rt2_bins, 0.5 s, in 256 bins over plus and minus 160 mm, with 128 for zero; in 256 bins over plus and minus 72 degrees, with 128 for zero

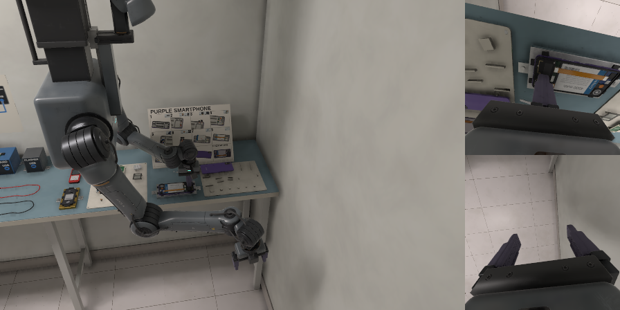R 515 -317 56, 11 24 -97, 99 5 13, 94. L 354 200 30, 0 15 -99, -100 2 0, 0. Base. Camera 239 -1137 1106, 19 80 -56, 98 -21 3

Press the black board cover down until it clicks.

0 128 128 128 128 128 128 0 128 129 121 128 128 128 254 128 128 128
